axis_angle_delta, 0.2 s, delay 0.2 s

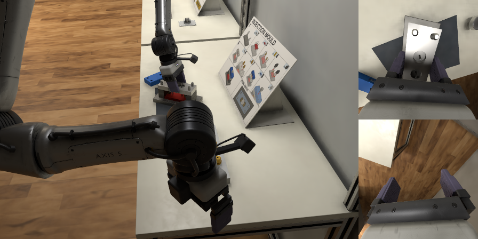R 308 -429 275, 9 4 -100, 71 -70 3, 94. L 177 290 83, 28 -9 -95, -32 -95 0, 56. Base. Camera 327 -777 738, -11 78 -61, 99 11 -4

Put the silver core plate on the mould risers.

right position: 0.0 0.0 0.0
left position: 0.0 0.0 -0.2; rotation: 0.84 0.53 0.10 0.1; gripper: 7.1
base: 0.0 0.0 0.0
